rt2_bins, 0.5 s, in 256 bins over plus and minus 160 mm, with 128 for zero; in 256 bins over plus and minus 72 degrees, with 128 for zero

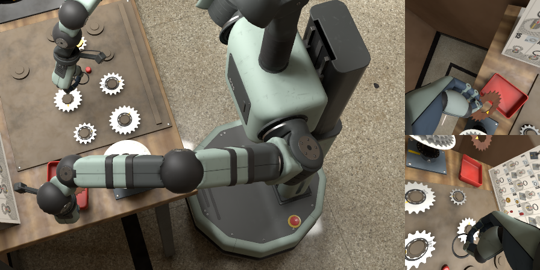R 501 -220 938, -29 -20 -94, 77 53 -35, 0, tips 14 33 91, 16 43 92, 5 37 54, -8 36 48. L 595 101 1001, -20 -68 -70, -19 -68 71, 0, tips 14 -34 104, 20 -43 105, 6 -42 105, -8 -37 47. Base. Camera 438 591 2453, -13 -35 -93, -95 31 1

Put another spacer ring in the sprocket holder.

0 128 128 128 128 128 128 255 128 128 128 128 128 128 128 128 128 128 128 128 135 91 87 128 128 128 255 128 128 128 128 128 128 128 128 128 128 128 128 128 128 128
